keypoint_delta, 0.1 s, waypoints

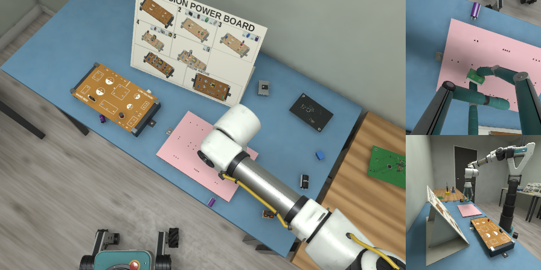R 90 895 243, 0 100 1, -70 -1 72, 42, tips 0 54 154, 12 6 200, -13 7 200. Base. Camera 983, 3 94 34, 100 -3 0

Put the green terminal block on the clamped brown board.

R412496544475498496527500496t500500500i492500498m507499498 B500501500
